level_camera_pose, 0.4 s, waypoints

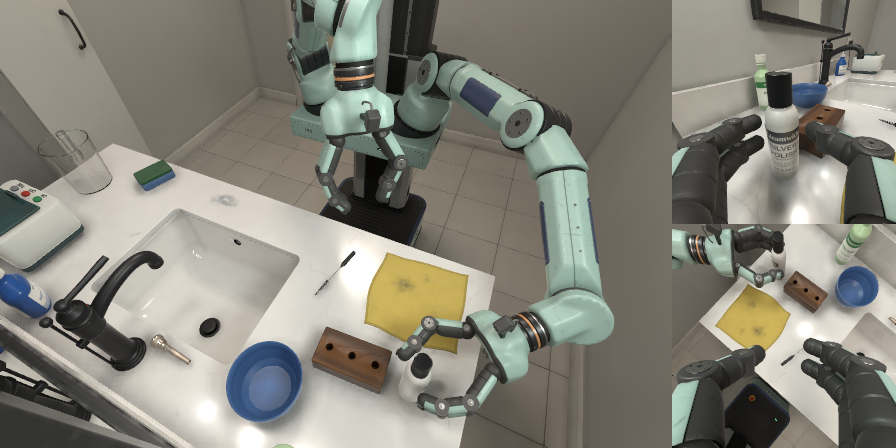R 33 407 419, 7 94 -33, -98 0 -20, 48, tips 0 -36 176, 15 35 178, -15 35 178. L 118 577 171, -94 21 -29, -29 -1 96, 55, tips 0 39 176, 15 -38 178, -15 -38 178. Camera 649, -2 75 66, 100 3 0
R508602355507594467402500480048t500500500i500500500m500500500 L529644293406521471471499596055t500500500i500500500m500500500

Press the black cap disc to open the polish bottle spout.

L529644293406520471470499596051t500496500i500503500m500503500
